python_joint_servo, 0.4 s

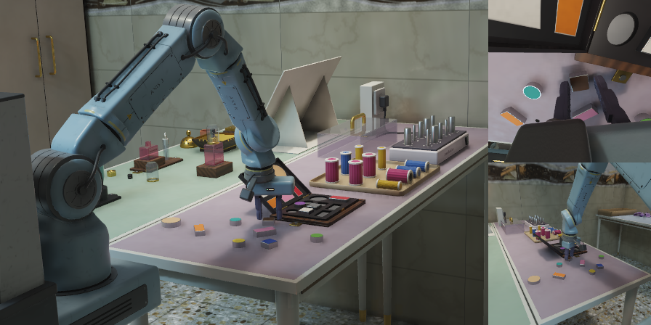R joints 13 49 7 98 -12 32 -38, 618 -67 825, 11 5 -99, 42 -91 0, 34. Torso joints 516. Camera -925 -1009 1375, 82 52 -23, 53 -85 -5
arm.servo_j([0.227, 0.858, 0.128, 1.705, -0.211, 0.556, -0.660])
arm.gripper.move(0.034)
torso.move(0.516)

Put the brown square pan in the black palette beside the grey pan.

arm.servo_j([0.225, 0.867, 0.126, 1.703, -0.210, 0.547, -0.656])
